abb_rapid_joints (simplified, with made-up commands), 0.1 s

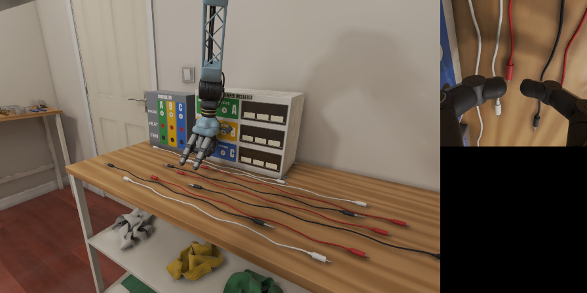R joints -2 75 14 87 -29 21 -152, 726 158 879, -1 6 -100, -100 -8 0, 15, tips 0 -21 158, 30 125 157, 0 18 160, -30 125 157. Torso joints 836. Camera 39 -326 1222, 81 49 -33, 53 -85 3
MoveAbsJ [-1.7,74.7,13.9,87.4,-28.5,20.9,-152.1], v10, fine, tool0;
g_MoveTo 15.2;
Set_thumb [0.0,-20.6,157.9];
Set_index [30.3,124.7,156.8];
Set_middle [0.0,18.0,159.7];
Set_ring [-30.3,124.7,156.8];
Set_torso [835.6];

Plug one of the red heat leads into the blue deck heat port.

MoveAbsJ [-1.7,76.1,14.1,85.9,-28.9,21.1,-152.5], v60, fine, tool0;
Set_thumb [0.0,-20.5,158.0];
Set_index [30.3,125.1,156.9];
Set_middle [0.0,18.1,159.7];
Set_ring [-30.3,125.1,156.9];
